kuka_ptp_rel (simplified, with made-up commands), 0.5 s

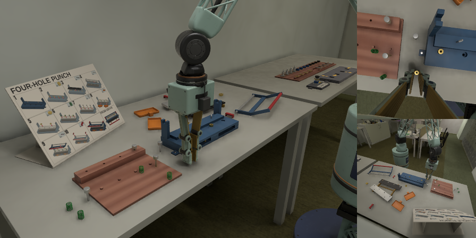R joints 35 40 110 0 30 55, 624 -422 31, 0 0 -100, -100 1 0, 15. Torso joints 37. Base. Camera 1210 102 486, -66 -65 -39, -70 71 0

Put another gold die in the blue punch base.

PTP_REL {A1 0.08, A2 -0.78, A3 -0.24, A4 0.05, A5 1.13, A6 -0.54}
GRIP(10.4)
